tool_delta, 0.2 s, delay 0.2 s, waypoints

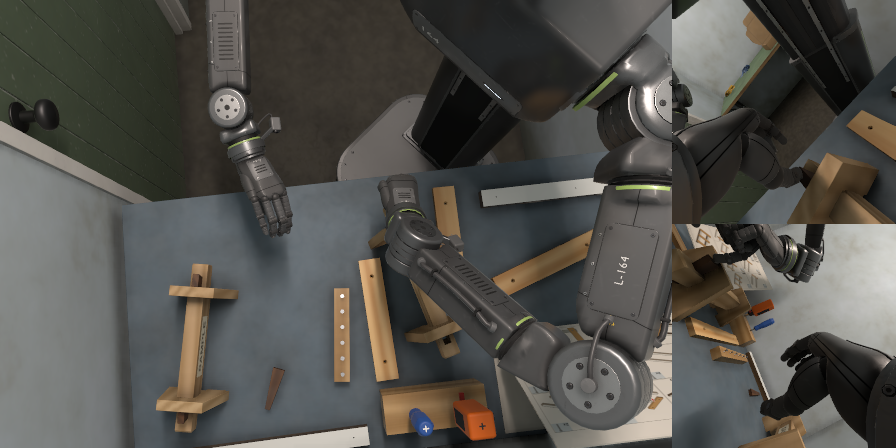R -112 911 144, 1 71 -71, 57 -58 -58, 58, tips 13 4 105, 18 75 106, 4 75 105, -11 75 102, -23 75 92. L 114 926 183, -6 100 5, 0 5 -100, 23, tips 12 -15 104, 13 -65 105, 5 -36 62, -8 -34 56, -18 -33 50. Base. Camera 1062, 0 99 15, 100 0 0

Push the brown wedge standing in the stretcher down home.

R500500501500500498501t500500500i500500500m500500500r500500500l499502499 L501502516500499500501t501502501i500500500m500500500r500500499l500500500 B500500500
